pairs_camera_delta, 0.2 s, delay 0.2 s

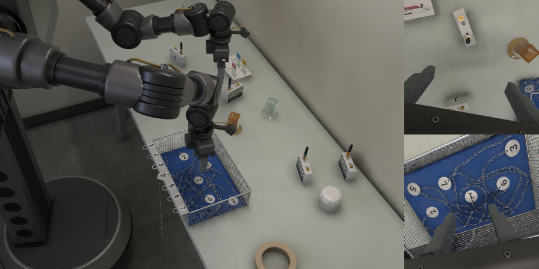R -6 76 1382, -3 68 74, 29 71 -64, 51. L 55 -222 1579, -3 68 74, 9 74 -67, 110. Base. Camera 1956, 3 -68 -74

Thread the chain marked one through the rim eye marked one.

R: position x=-2 y=+42 z=+48 rotation rx=+0.0 ry=-0.2 rz=-0.1 grip=-45 | L: position x=+0 y=+0 z=+0
